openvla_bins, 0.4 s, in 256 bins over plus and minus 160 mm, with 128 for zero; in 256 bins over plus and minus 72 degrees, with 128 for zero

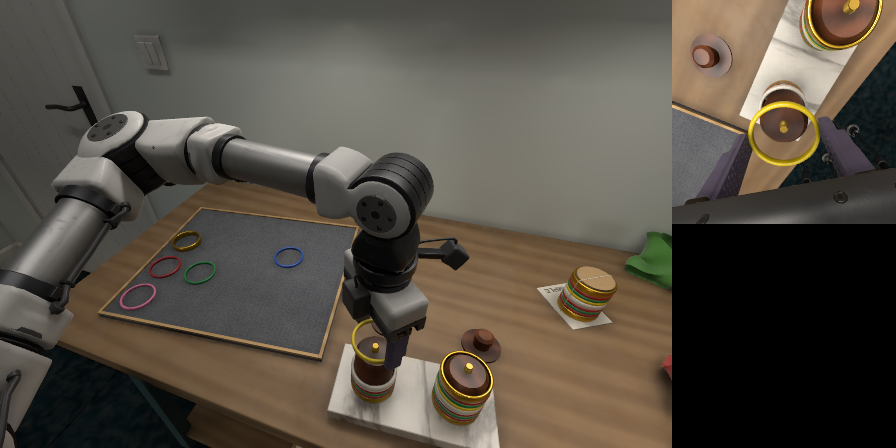R 55 151 447, 2 79 61, 42 54 -72, 68. Base. Camera 538, -2 -80 -60

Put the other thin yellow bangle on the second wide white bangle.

129 141 139 128 128 128 139 128 128 128
